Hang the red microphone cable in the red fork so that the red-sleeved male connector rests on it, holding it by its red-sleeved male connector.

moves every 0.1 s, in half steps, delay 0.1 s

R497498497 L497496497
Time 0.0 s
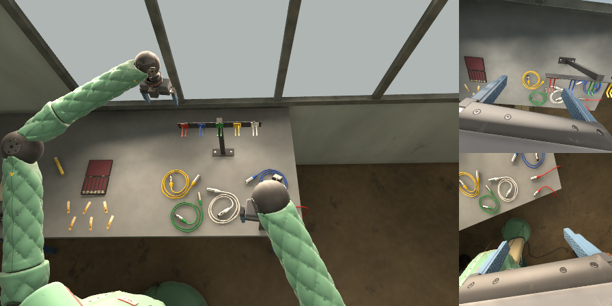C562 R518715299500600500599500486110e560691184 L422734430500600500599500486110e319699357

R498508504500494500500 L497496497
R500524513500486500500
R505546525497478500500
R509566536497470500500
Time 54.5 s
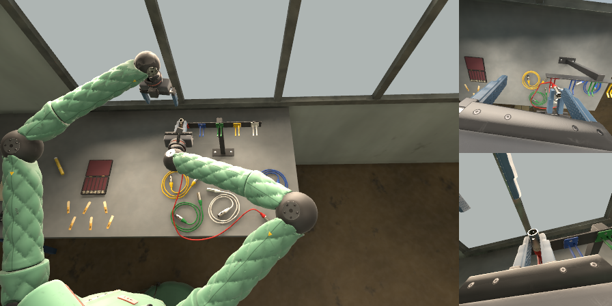C562 R440753419500527596600502499018e540698299 L422734431500600500599500486110e319698357

R498516504e494522521
R497508500e494516518
Re493508513
hold
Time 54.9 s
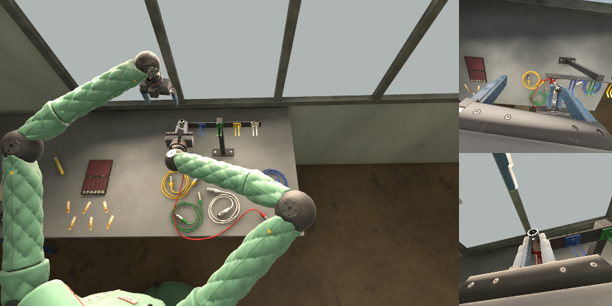C562 R440757420500526596600502499018e540701301 L422734430500600500599500486110e319698357

hold
R497498500499500498540
R497498500499500498540
R499498498500500500540
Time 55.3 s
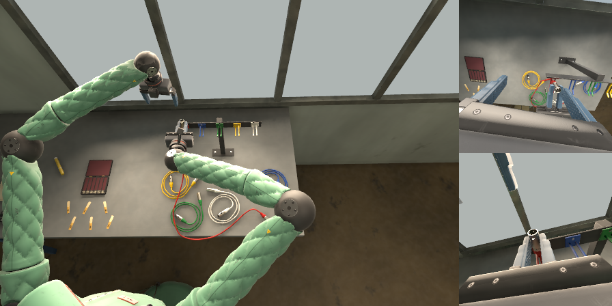C562 R440757420500527596600502499018e539700301 L422734430500600500599500486110e319698357

R497496497500500500540
R497496497500500500540
R496496498500500500527
hold
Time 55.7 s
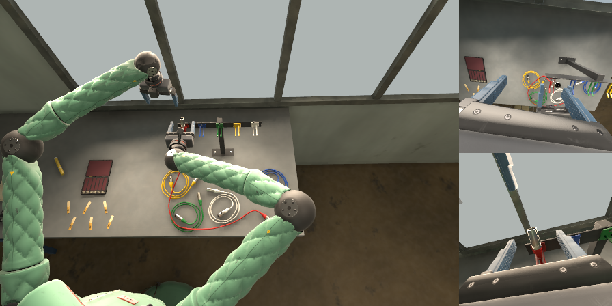C562 R440757421500527596600502499088e539700301 L422734430500600500599500486110e319698357

hold
R497494487
R498488468
R498480447
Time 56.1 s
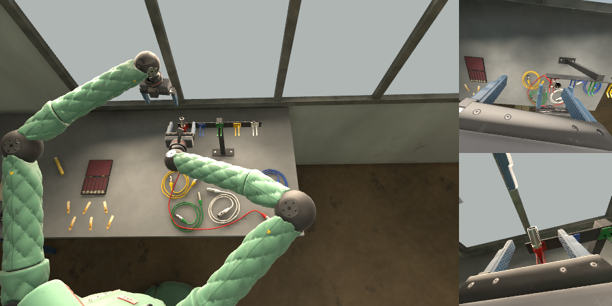C562 R440756419500527596600502499088e539700300 L422734431500600500599500486110e319698357

R496476426e521500475
R497474414
R498474412
R498476424
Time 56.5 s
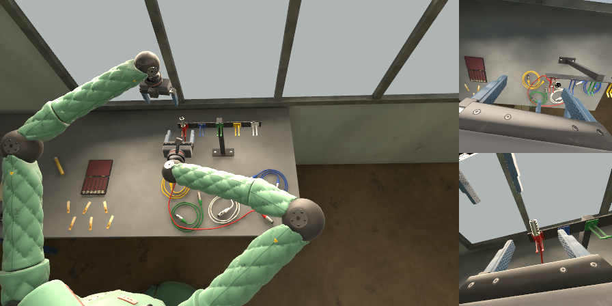C562 R440752404500527596600502499088e544698294 L422734430500600500599500486110e319698357

R495482443
R497488464
hold
R498496494
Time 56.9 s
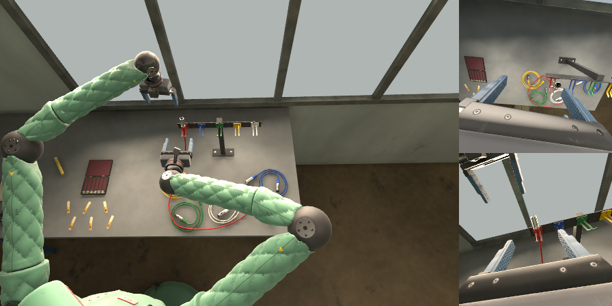C562 R440749394500527596600502499088e547696287 L422734430500600500599500486110e319698357

hold
hold
hold
hold
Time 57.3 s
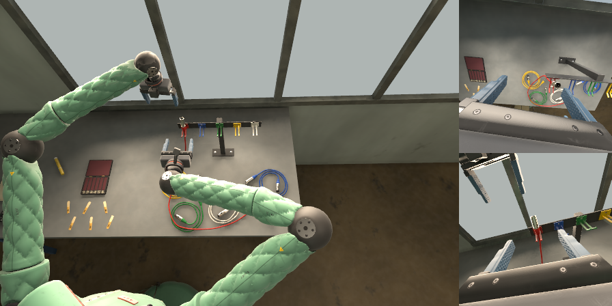C562 R440749394500527596600502499088e547695287 L422734430500600500599500486110e319698357

hold
R496496498
hold
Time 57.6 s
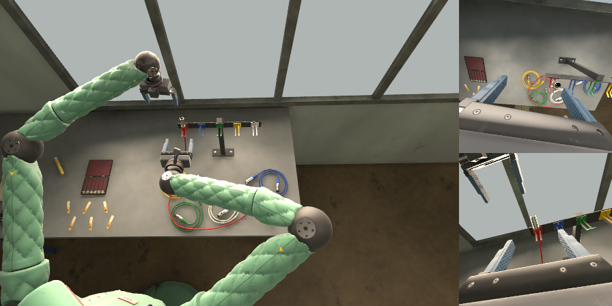C562 R440749394500527596600502499088e547695287 L422734430500600500599500486110e319698357

hold
hold
hold
hold
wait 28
done
